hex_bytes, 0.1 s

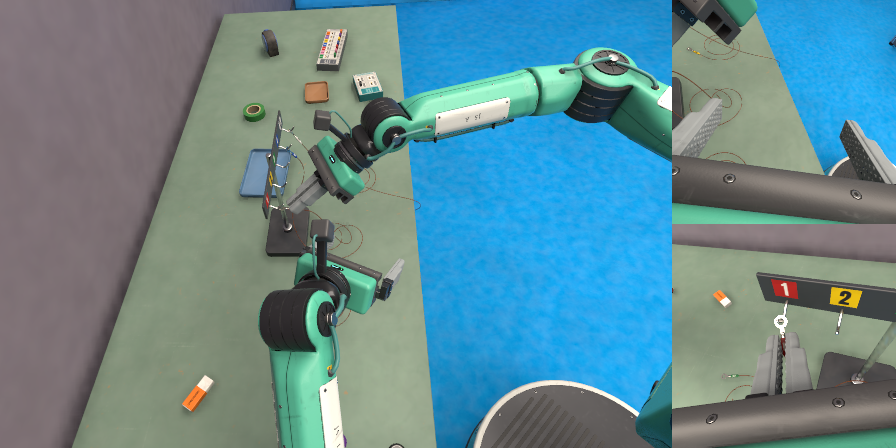R -113 603 498, -78 55 -31, -38 0 93, 5. L 1 592 380, 38 53 76, 89 -1 -45, 110. Camera 816, -6 80 60, 100 7 0

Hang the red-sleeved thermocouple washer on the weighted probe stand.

8017FB804800800800D1E800800800800800800000
